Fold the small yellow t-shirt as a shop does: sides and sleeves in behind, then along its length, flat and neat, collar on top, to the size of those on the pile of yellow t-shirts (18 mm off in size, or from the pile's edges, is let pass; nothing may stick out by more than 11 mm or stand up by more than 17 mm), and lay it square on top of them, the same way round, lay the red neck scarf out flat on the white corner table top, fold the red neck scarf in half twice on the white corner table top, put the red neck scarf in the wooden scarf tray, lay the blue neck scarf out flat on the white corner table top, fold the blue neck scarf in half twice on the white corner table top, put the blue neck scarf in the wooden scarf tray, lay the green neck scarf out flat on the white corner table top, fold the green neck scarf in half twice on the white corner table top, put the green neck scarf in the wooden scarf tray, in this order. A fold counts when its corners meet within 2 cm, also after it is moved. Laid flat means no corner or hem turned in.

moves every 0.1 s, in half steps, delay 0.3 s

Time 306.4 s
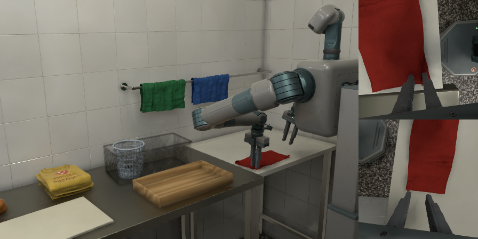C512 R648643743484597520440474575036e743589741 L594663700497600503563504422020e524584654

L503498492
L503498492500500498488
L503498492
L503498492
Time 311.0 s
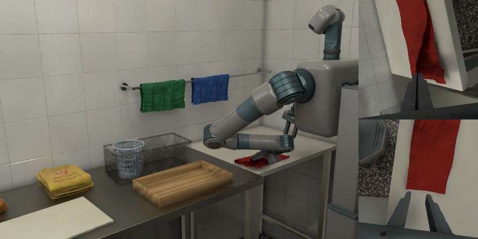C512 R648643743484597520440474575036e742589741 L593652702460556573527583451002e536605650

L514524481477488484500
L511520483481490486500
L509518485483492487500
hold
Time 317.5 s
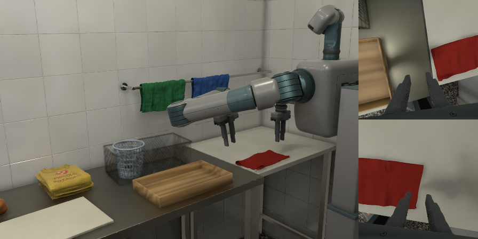C512 R641645755500600500578500563036e724590747 L560628692517598512579479558037e498569616

R495562490
R497564490
R495558490502502500500
R497550492
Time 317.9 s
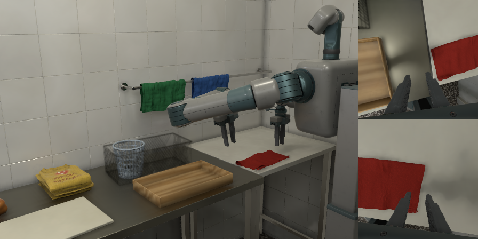C512 R640652754500600500579500562036e724593746 L560628692517598512579479558037e498569616

R497540492500502500500
R500530496
R500522496
R502516498
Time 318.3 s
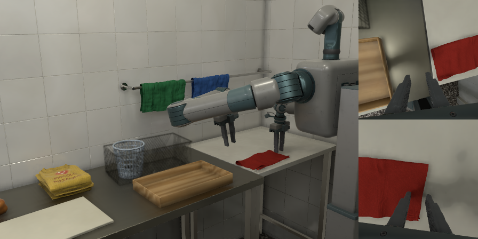C512 R640660753501600501579499561036e724597743 L560628692517598512579479558037e498569616

R502510498
R502506500
R500506498
R500506498500500500495
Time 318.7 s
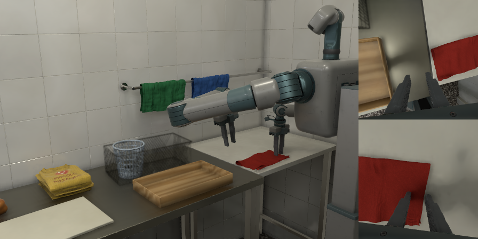C512 R639665752501600500580499561036e723599742 L560628692517598512579479558037e498569616

R498506496
R498506494502500498491
R496506494
R496506494502500498488
R498506494
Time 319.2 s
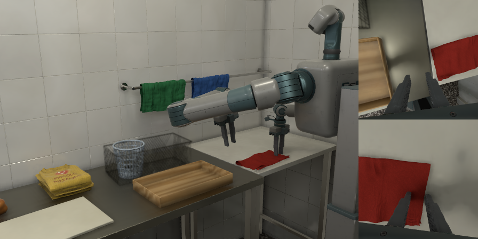C512 R639665752500600500580500561035e724600742 L560628692517598512579479558037e498569616

R498506494500500500496
R498506494
R498506494500500500496
R497506492
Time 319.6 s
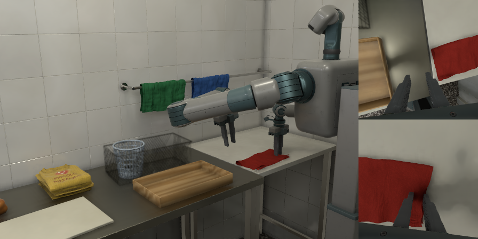C512 R638665752501600501580499561023e722600742 L560628692517598512579479558037e498569616

R498506494500500498496
R497506492
R495506492500500500493
R495506492500500500493
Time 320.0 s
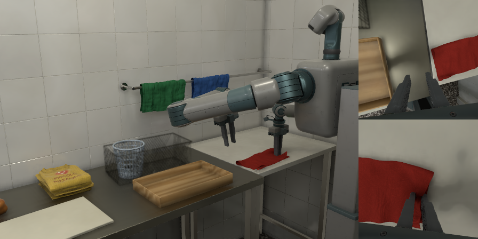C512 R638665751500600501580499561016e722600742 L560628692517598512579479558037e498569616

R495506492500500500495
R495506492500500500495
R498506494500500500495
R499500494
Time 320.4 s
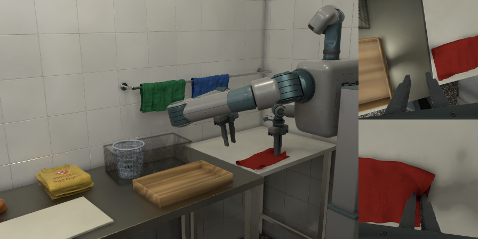C512 R637665751500600501580499561011e721600742 L560628692517598512579479558037e498569616

R499494494
R497486492
R495478492
R498478494
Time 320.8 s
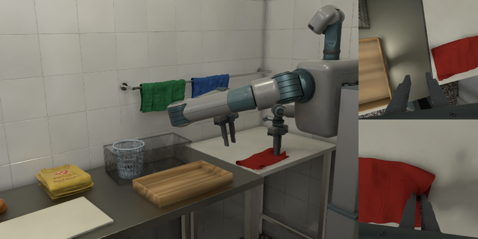C512 R636665750500600501580499560010e721601742 L560628692517598512579479558037e498569616

hold
hold
hold
hold
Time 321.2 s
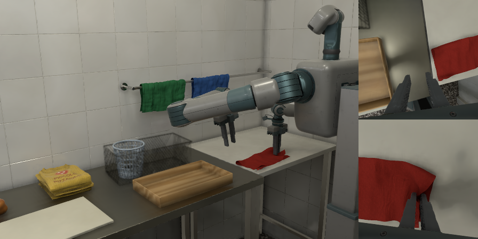C512 R635663749501600501580499561010e720600742 L560628692517598512579479558037e498569616

R504498502
R506500503498500502500
R513500507496500504500
R517502509497500506500
R519500510495500506500
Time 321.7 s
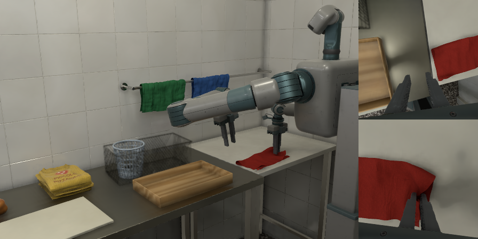C512 R636662749501600500580499561010e720600742 L560628692517598512579479558037e498569616

R519502510495500506500
R517500511497500506500
R515500509497500506510
R508500505498500504508
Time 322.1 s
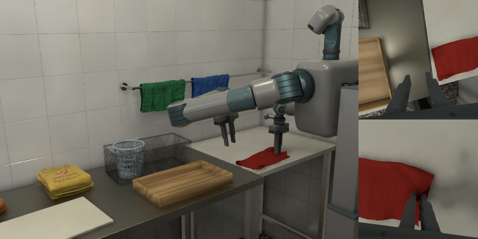C512 R638663751498600498579503561010e724599742 L560628692517598512579479558037e498569616

R506498501498500502509
hold
R500494498500500500510
R498492496
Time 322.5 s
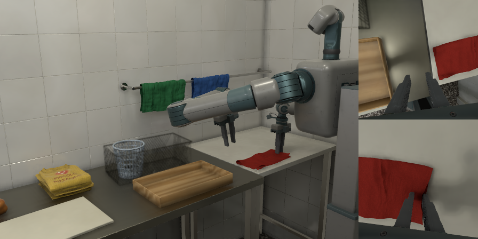C512 R640663752495600496579506560020e728598741 L560628692517598512579479558037e498569616

R498488496
R498488496
R500490498
hold
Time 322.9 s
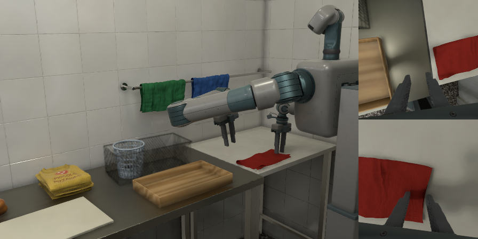C512 R640663753494600496579507560040e728598742 L560628692517598512579479558037e498569616

hold
hold
R506506496
R512514495500500502500
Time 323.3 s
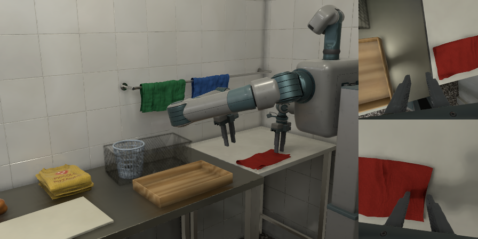C512 R640661752494600496579507560040e728598742 L560628692517598512579479558037e498569616

R511518493
R508516495
R502512498
R502510500
R500508498
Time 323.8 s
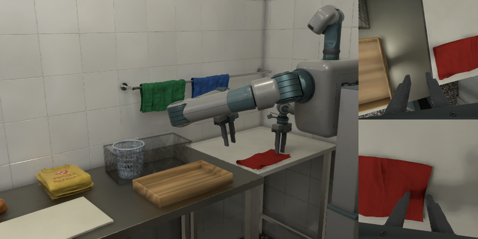C512 R641663752494600496579507560040e729598741 L560628692517598512579479558037e498569616

R500508498500500500497
R500504496
R498504496498500502500
R496502494496500502496
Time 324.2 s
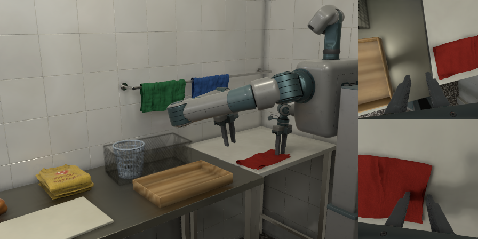C512 R641665752494600496579508561040e729599740 L560628692517598512579479558037e498569616

R495502492496500504492
R493502491
R493502491498500504495
R491504491498500504496
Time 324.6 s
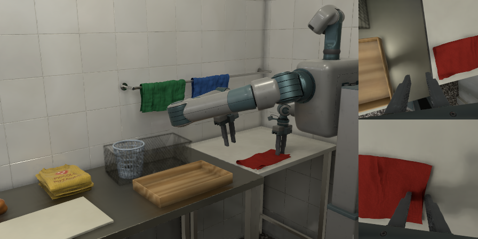C512 R641665752494600496579508560034e729599740 L560628692517598512579479558037e498569616

R493502491496500504496
R491504491
R493502493496500504496
R491504491
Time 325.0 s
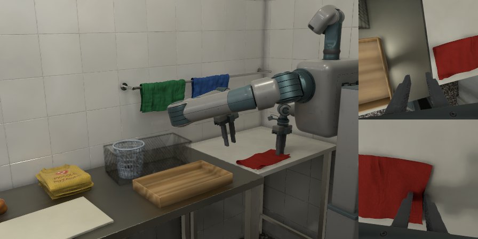C512 R641665752493600495579509560027e729599740 L560628692517598512579479558037e498569616

R491504491498500504496
R491504491498500504500
R491504491496500504495
hold
